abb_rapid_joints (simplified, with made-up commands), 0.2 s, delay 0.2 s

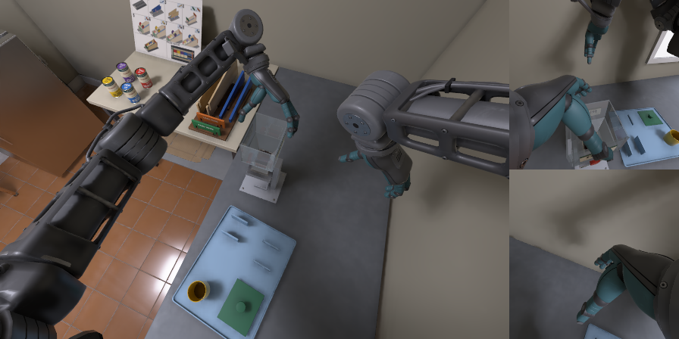R joints 134 12 -136 100 116 -82 162, 511 -133 372, 15 12 -98, -11 -99 -13, 96, tips 15 -12 123, 21 106 124, 4 106 125, -13 107 122. L joints 71 19 -49 51 105 -110 -40, 551 128 356, -59 -1 -81, -2 100 0, 96, tips 16 21 118, 21 -115 118, 4 -115 120, -13 -116 116. Torso joints 500. Base. Head 22 63. Camera 218 24 803, 42 17 -89, 38 -93 0
T_ROB_R: MoveAbsJ [134.4,11.9,-136.3,99.8,116.0,-82.4,161.8], v10, fine, tool0;
T_ROB_R: g_MoveTo 96.0;
T_ROB_R: Set_thumb [14.9,-12.0,123.1];
T_ROB_R: Set_index [21.1,105.6,124.2];
T_ROB_R: Set_middle [3.9,106.3,125.3];
T_ROB_R: Set_ring [-12.5,106.7,121.6];
T_ROB_L: MoveAbsJ [70.5,19.5,-49.3,50.8,105.3,-110.3,-40.4], v10, fine, tool0;
T_ROB_L: g_MoveTo 96.0;
T_ROB_L: Set_thumb [15.6,20.7,117.9];
T_ROB_L: Set_index [21.3,-114.6,118.5];
T_ROB_L: Set_middle [3.7,-115.0,120.5];
T_ROB_L: Set_ring [-12.7,-116.0,116.4];
Set_torso [499.7];
Set_base [0.0,0.0,0.0];
Set_head [22.1,63.3];

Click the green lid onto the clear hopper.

T_ROB_L: MoveAbsJ [72.6,20.2,-51.7,50.9,108.2,-110.1,-39.6], v50, fine, tool0;
T_ROB_L: Set_thumb [15.1,21.3,118.5];
T_ROB_L: Set_index [21.3,-114.1,118.9];
T_ROB_L: Set_middle [3.8,-115.4,120.8];
T_ROB_L: Set_ring [-12.6,-115.5,116.8];
Set_base [-0.2,0.0,0.0];
Set_head [22.0,63.3];
